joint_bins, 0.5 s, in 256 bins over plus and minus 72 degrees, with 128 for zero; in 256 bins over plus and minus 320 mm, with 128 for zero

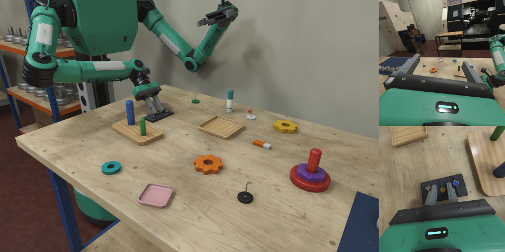R joints 65 30 -98 117 -164 85 97, 561 -73 26, 71 -1 -71, -2 -100 0, 26. L joints 44 19 -6 99 -92 71 -52, 676 132 379, 36 -93 -7, -89 -33 -31, 110. Torso joints 689. Base. Camera 1384 -727 474, -62 64 -45, 72 70 0

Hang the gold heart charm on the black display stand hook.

128 128 128 128 128 128 128 49 128 128 128 128 128 128 128 255 128 128 128 128
